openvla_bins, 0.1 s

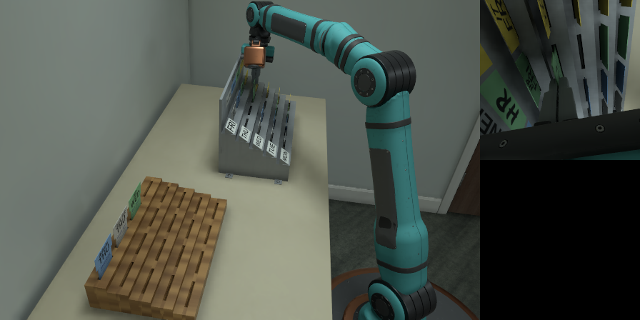R 54 -286 1466, -7 88 47, 99 13 -10, 0. Base. Camera 812, 4 -82 -58

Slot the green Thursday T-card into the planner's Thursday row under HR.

128 134 132 128 128 128 1 128 128 128
